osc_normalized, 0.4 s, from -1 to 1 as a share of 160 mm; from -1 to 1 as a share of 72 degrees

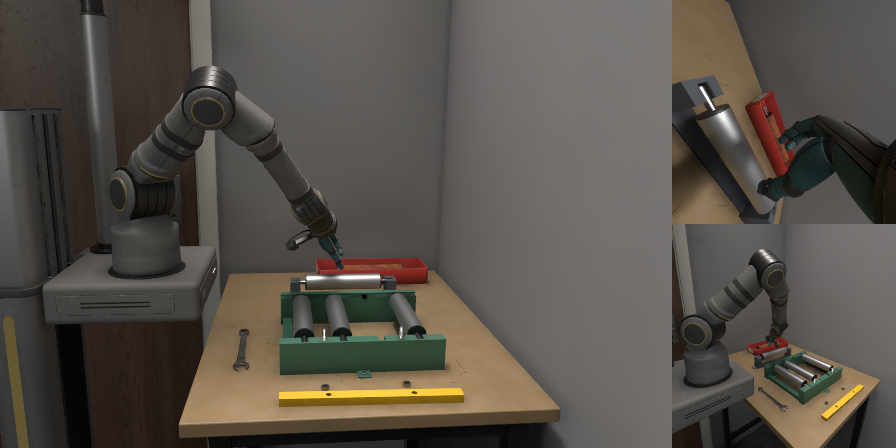R 467 158 113, 47 15 -87, -1 99 17, 53, tips 13 6 105, 20 72 105, 5 72 105. Base. Camera 343 -1092 465, 9 97 -21, 100 -9 1

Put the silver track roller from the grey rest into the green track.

[0.037, 0.012, -0.187, 0.000, 0.000, 0.000, -0.33, 0.000, 0.000, 0.000, 0.000, 0.000, 0.000, 0.000, 0.000, 0.000, 0.000, 0.000, 0.000]
